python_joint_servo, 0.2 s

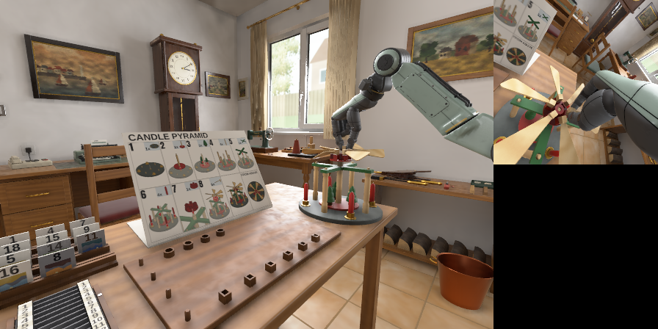R joints -23 2 135 -12 -101 7, 490 149 215, 1 -6 -100, 99 15 0, 0, tips 19 42 148, 22 68 150, 8 54 75, -13 51 68. Torso joints 670. Camera -105 724 273, 92 -35 -16, -35 -94 -1
arm.servo_j([-0.407, 0.040, 2.356, -0.203, -1.766, 0.129])
arm.gripper.move(0.000)
arm.move_thumb(0.019, 0.042, 0.148)
arm.move_index(0.022, 0.068, 0.150)
arm.move_middle(0.008, 0.054, 0.075)
arm.move_ring(-0.013, 0.051, 0.068)
torso.move(0.670)

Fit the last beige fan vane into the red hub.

arm.servo_j([-0.408, 0.030, 2.350, -0.202, -1.749, 0.133])
arm.move_thumb(0.021, 0.058, 0.143)
arm.move_index(0.025, 0.049, 0.143)
